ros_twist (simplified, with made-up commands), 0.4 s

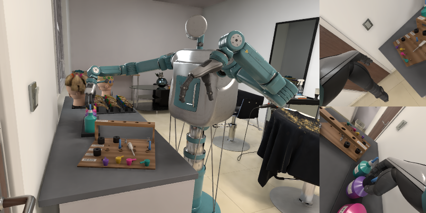R 571 -360 154, 0 0 -100, 62 79 0, 29, tips 15 23 125, 24 65 126, 7 69 125. L 438 381 338, 0 0 -100, -97 26 0, 96, tips 15 12 123, 21 -106 124, 4 -106 125. Base. Camera 976 883 476, -58 -78 -24, -81 59 6

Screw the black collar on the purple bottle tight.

right_twist: {linear: {x: 0.001, y: -0.002, z: -0.001}, angular: {x: -0.01, y: 0.01, z: -1.44}}
right_gripper: {position: 0.012}
right_thumb: {thumb_x: 0.001, thumb_y: 0.031, thumb_z: -0.012}
right_index: {index_x: -0.001, index_y: -0.017, index_z: -0.006}
right_middle: {middle_x: 0.000, middle_y: -0.015, middle_z: -0.006}
left_twist: {linear: {x: 0.000, y: 0.000, z: 0.000}, angular: {x: 0.00, y: 0.00, z: 0.00}}
left_gripper: {position: 0.096}
left_thumb: {thumb_x: 0.000, thumb_y: 0.000, thumb_z: 0.000}
left_index: {index_x: 0.000, index_y: 0.000, index_z: 0.000}
left_middle: {middle_x: 0.000, middle_y: 0.000, middle_z: 0.000}
cmd_vel: {linear: {x: 0.000, y: 0.000}, angular: {z: 0.000}}
